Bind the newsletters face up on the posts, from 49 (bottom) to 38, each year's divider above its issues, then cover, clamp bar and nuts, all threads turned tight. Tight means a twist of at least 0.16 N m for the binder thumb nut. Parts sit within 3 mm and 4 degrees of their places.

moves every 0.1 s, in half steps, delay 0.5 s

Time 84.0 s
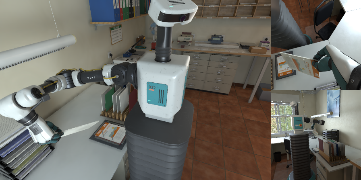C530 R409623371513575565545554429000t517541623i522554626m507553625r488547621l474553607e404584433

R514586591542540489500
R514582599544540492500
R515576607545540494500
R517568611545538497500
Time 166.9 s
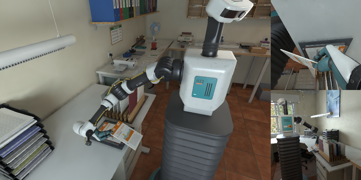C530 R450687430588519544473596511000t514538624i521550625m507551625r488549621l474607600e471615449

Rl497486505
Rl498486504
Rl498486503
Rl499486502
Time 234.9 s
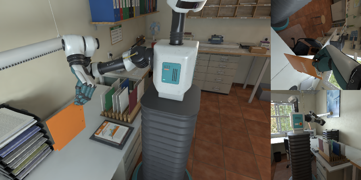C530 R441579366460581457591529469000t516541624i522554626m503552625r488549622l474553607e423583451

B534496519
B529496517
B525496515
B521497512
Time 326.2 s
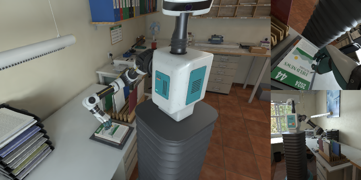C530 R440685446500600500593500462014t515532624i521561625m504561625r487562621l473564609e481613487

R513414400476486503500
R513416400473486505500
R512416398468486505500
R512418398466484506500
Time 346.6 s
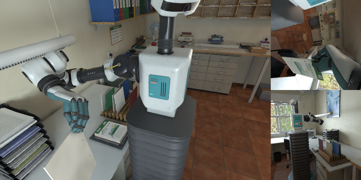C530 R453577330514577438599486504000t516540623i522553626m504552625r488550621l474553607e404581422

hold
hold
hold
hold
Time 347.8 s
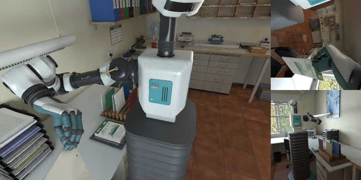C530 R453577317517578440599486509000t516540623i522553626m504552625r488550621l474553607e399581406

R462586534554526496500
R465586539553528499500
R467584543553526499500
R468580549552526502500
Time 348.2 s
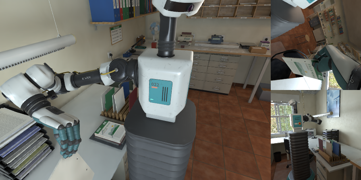C530 R449589320514588455598483496000t516540623i522553626m504552625r488550621l474553607e399581409

R470578552553526503500
R471574557553526503500
R472572558553526503500
R472568563552526506500
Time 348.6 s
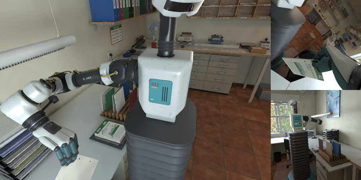C530 R442606329511599487595486472000t516540623i522553626m504552625r488550621l474553607e400582414

R475564564553526508500
R477560567553526511500
R478558569553524511500
R478554573551524512500
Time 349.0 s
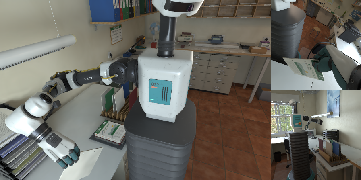C530 R437622341511597520588500453000t516540623i522553626m504552625r488550621l474553607e401582418

R478552578554524512500
R478544578553522515500
R480544577552522513500
R480544572549524513500
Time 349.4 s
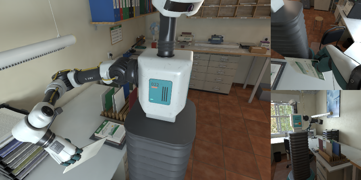C530 R433634356514585552578523442000t516540623i522553626m504552625r488550621l474553607e402582421

R478546569548530511500
R477550563544536507500
R473556560540540504500
R474562562536544502500
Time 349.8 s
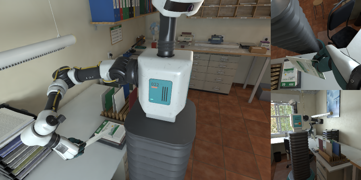C530 R429643373518563576565550443000t516539624i522553626m504551625r488549621l474553607e402579424

R473564565533546501500
R473562569533546504500
R476562574534546503500
R479558582535546505500
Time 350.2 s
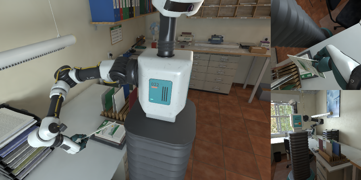C530 R426651389531538587551571451000t516539624i522553626m504551625r488549621l474553607e403580427

R481554590537546504500
R482548599538544505500
R486544601539542507500
R489540607537540508500
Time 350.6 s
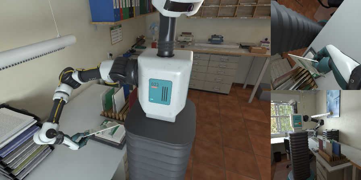C530 R423661402558518579535583456000t516539624i522553626m504551625r488549621l474553607e406584432

R491534607537538508500
R493528599533534508500
R495526582527526507500
R495524551518516503500
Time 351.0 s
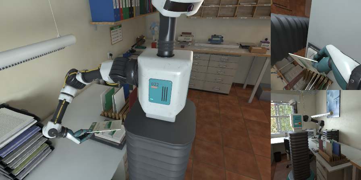C530 R421671419580502560520593469000t516539624i522552626m504551625r488549621l474553607e410589438

R498522529512510500500
R499518510
R498512504
R497508499
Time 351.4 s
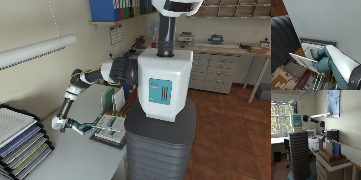C530 R421677440593495536509599489000t516539624i522552626m504551625r488549621l474553607e415591443

hold
hold
hold
hold
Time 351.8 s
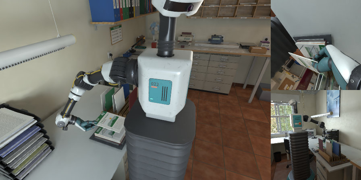C530 R421680447596494527507600498000t516539624i522552626m504551625r488549621l474553607e418596445

R495506499
R495510499500502500500
R494516497500504500500
R492518498500506500500
R494520497
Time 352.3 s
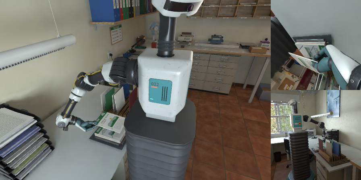C530 R421681447596494527507600497000t516539624i522552626m504551625r488549621l474553607e419597445

R495522499501504497500
R497524499
R496522500500502500500
R495522499
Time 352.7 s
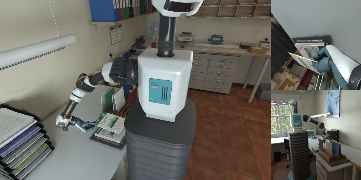C530 R421683447597495525506600497000t516539624i522552626m504551625r488549621l474553607e420599445

R495522499
R496522498
R497520499
R497516499
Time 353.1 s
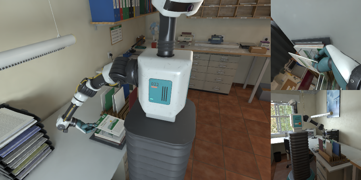C530 R421687446597494523507600497000t516539624i522552626m504551625r488549621l474553607e422605442

R497510499501500497500
hold
hold
hold
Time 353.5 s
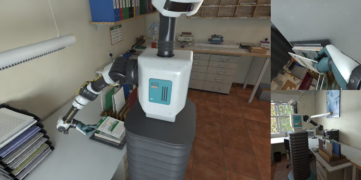C530 R421690446597495523506600497000t516539624i522552626m504551625r488549621l474553607e424610439

R496506500501500502500
R496508500500500504500
R494510501500498507500
R494510501500498512500
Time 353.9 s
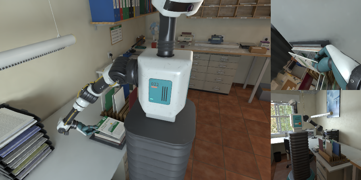C530 R421692446597494522507600497000t516539624i522552626m504551625r488549621l474553607e425613437

R492510502499498514500
R494508501500500516500
R496506500500500519500
R496504500498500520500
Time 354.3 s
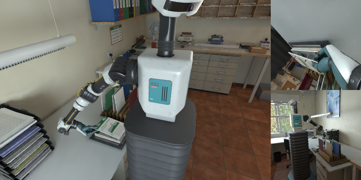C530 R421692446597496523505600497000t515538624i522552626m504551625r488549621l474553607e425612437

R497504499495498519500
R499504498495498515500
R501502497497500511500
R499502498498500508500
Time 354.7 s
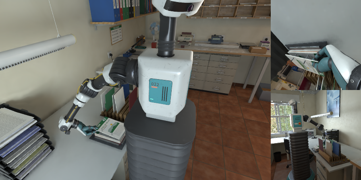C530 R420694447597506524495600497000t515539624i522552625m504551625r488550621l474553607e424607443

hold
hold
hold
Rt501517493i498489495m500496498r500497499
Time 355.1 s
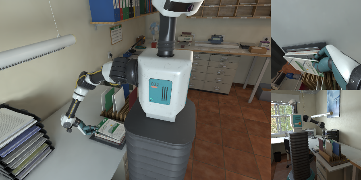C530 R421695446595518524483598494000t515539624i522552625m504552625r487551622l474553607e421597448

R496504500t501500500i500499500m500499500r500499500
R489504502t500498500i500502500m500502500r500502500l500502500
R481506507t500496500i501504500m500504500r500504500l500505500
R468506509499500503500t499494499i500509499m500508499r500510500l499508501
R460504512498500504500t499495500i500509499m500508500r500508500
R456498508496498505500t500498500i499506500r500506500l499505501
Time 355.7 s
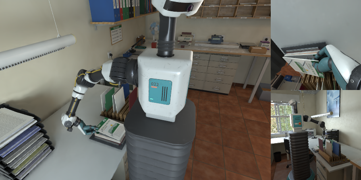C530 R421694446595521524480598493000t515538624i522552626m503552625r487551622l474553607e420593449

R457492498492492502500i499501500l499503501
R467492471485482502500
R479494445475474501500
R493502414464462498500
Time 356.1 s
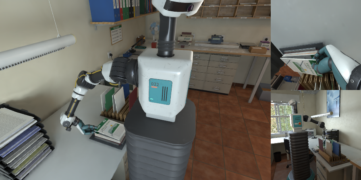C530 R417695448595522524479598493010t515533624i522558625m503558625r487558622l474559608e420596448

R503510391457454498500
R511510377452450501500i500499500
R515506373450448502500
R517500372448448503500
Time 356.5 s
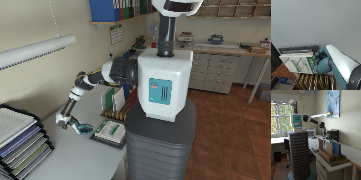C530 R410693446592526529478596484015t515532624i521562625m503562625r487561622l472563609e418596445

R519496370448448503500
R521488374449450504500
R524482372450450506500
R525474376448452507500
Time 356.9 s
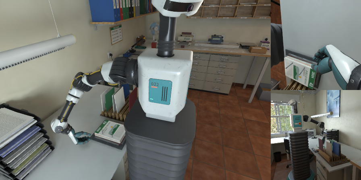C530 R411694426580537547489587451015t515532624i521561625m503562625r487561622l472563609e416596442

R527468377448452507500
R529460381450452509500
R535456382451452511500
R537448385449452512500
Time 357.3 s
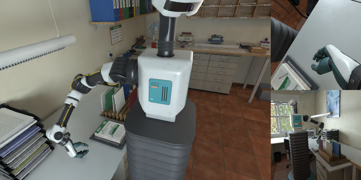C530 R415693401560557556509564424014t515532624i521561625m503562625r487561622l472563609e415597440

R539442389447452513500
R536436395448452514500
R532434400450452513500
R511434405451452515500
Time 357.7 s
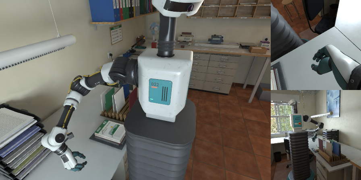C530 R420686377537579549534537414014t515532624i521561625m503562625r487561622l472563609e414599436

R488434412454452516500
R454434418456450516500
R430434421458448515500
R418430423458448515500
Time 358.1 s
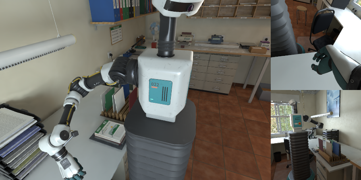C530 R427675355515595527560513421014t515532624i521561625m503562625r487561622l472563609e413600433

R419420425455446515500
R422410430454446513500
R430408437453450511500
R443414447455456510500
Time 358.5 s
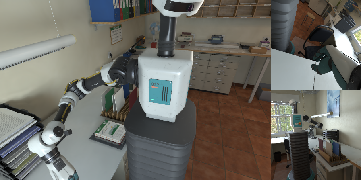C530 R423661338500600498583499444014t515532624i521561625m503562625r487561622l472563609e411600427

R456422456459462510500
R470442469471472506500
R480460477479482503500
R487482487489490502500
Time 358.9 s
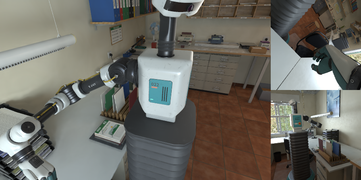C530 R408644323497595468598496478014t515532624i521561625m503562625r487561622l472563609e407600416

hold
hold
hold
hold
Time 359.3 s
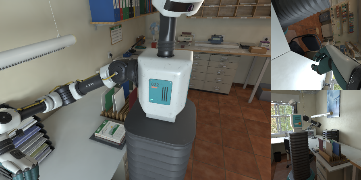C530 R401630315502584445600499502014t515532624i521561625m503562625r487561622l472563609e405597409

hold
R492504495
R488506495
R488506495
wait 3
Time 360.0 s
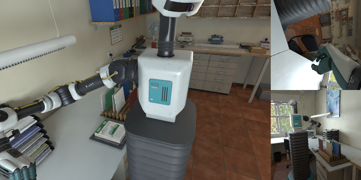C530 R400628314503582443600500505014t515532624i521561625m503562625r487561622l472563609e405597407

B499500500
B494500498
B486501495
B477502491
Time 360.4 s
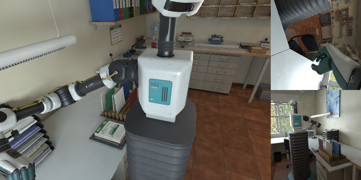C530 R399628314503582443600500505014t515532624i521561625m503562625r487561622l472563609e405598407

B470502488
B463502485
B455503482
B448504480
B442505478
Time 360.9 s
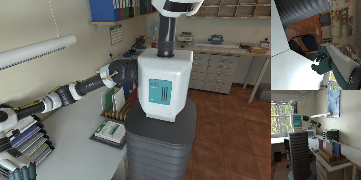C530 R399629316503582443600500505014t515532624i521561625m503562625r487561622l472563609e406597410

B439505477
B435505475
B432505473
B429506472
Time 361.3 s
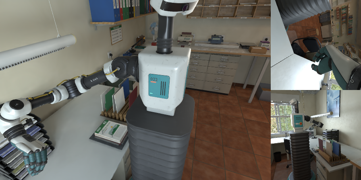C530 R401630335501582443600499501014t515532624i521561625m503562625r487561622l472563609e412596430

B428506472
B426507472
B425507471
B427506471
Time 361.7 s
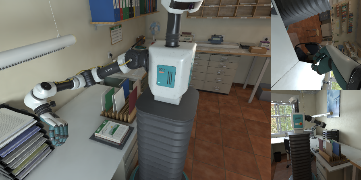C530 R408629367497582443600500494014t515532624i521561625m503562625r487561622l472563609e425596461

B428506472
B429506473
B434505475
B437505476
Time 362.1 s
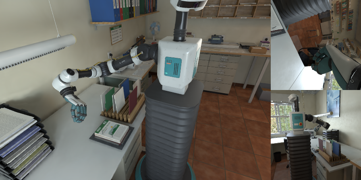C530 R419629405492582443599500486014t515532624i521561625m503562625r487561622l472563609e444596496

B441505477
B448504479
B454503482
B459503485
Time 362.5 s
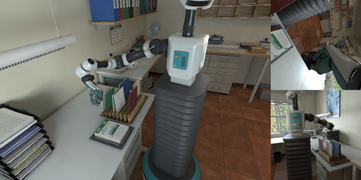C530 R434629441487582444597500478014t515532624i521561625m503562625r487561622l472563609e466596530

B466503487
B474502490
B482501493
B489501496
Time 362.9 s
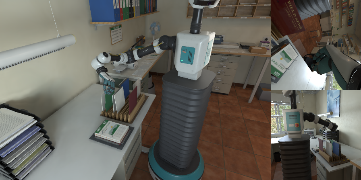C530 R448629471483582445596500471014t515532624i521561625m503562625r487561622l472563609e485596556

B495500498
B495496500
B490490500
B484485500
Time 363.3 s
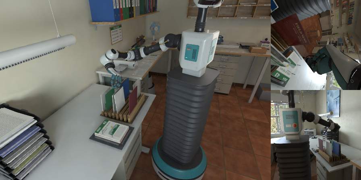C530 R457629487481582446595500467014t515532624i521561625m503562625r487561622l472563609e497597571

B478480500
B474477500
B471474500
B470473500
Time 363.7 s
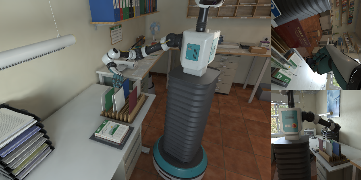C530 R458629490481582446594500467014t515532624i521561625m503562625r487561622l472563609e500597575

B470473500
B472475500
B475477500
B479481500
